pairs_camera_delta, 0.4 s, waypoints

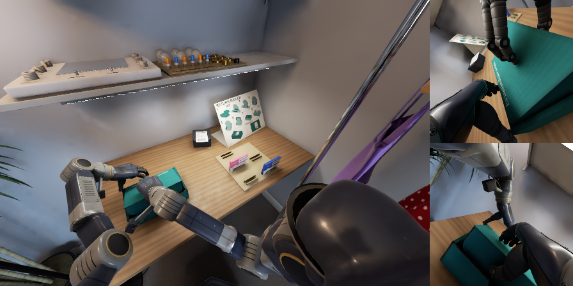R -273 212 581, -30 54 79, -68 -70 22, 57, tips 15 10 124, 21 82 125, 4 82 125, -12 83 122, -27 85 109. L -381 191 680, -12 64 76, -81 39 -45, 96, tips 13 13 123, 21 -106 124, 4 -106 126, -13 -107 122, -28 -102 103. Base. Camera 651, 0 -77 -64

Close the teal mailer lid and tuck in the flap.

R: position x=+0 y=+4 z=+3 rotation rx=+1.0 ry=-0.8 rz=+1.0 grip=-16 thumb thumb_x=+0 thumb_y=+7 thumb_z=+0 index index_x=+0 index_y=+0 index_z=+0 middle middle_x=+0 middle_y=+0 middle_z=+0 ring ring_x=+0 ring_y=+0 ring_z=+0 little little_x=+0 little_y=+0 little_z=+0 | L: position x=+1 y=+1 z=+0 rotation rx=-0.1 ry=+0.0 rz=-0.1 grip=-1 thumb thumb_x=+5 thumb_y=-1 thumb_z=+1 index index_x=+1 index_y=+0 index_z=+0 middle middle_x=+0 middle_y=+1 middle_z=+0 ring ring_x=+0 ring_y=+0 ring_z=+0 little little_x=-1 little_y=-3 little_z=-2 | base forward=+0 left=+0 turn_left=+0.0
